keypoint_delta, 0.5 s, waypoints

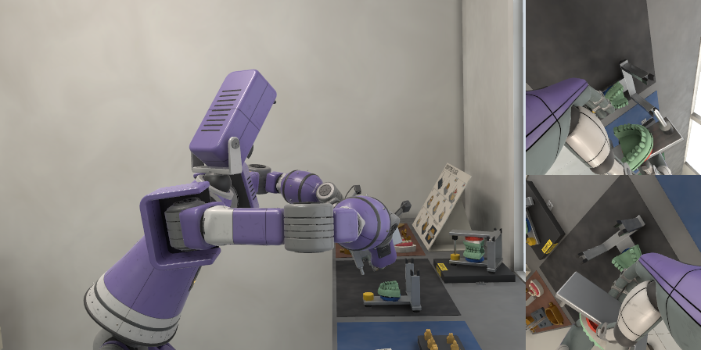R 274 389 1491, -12 5 99, 32 95 -1, 38, tips 17 21 124, 21 74 125, 4 73 125, -12 73 121. L 258 390 1574, 14 -3 -99, -26 -97 -1, 86, tips 15 4 125, 21 -97 126, 4 -99 126, -12 -98 121. Base. Camera 558, -1 12 99, 100 6 0

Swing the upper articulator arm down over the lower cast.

R508463509485599490514543480t501540485i499476493m501486496r501494499 L451501554500505500498496500t500500500i500499500m500502500r500501500 B500500500
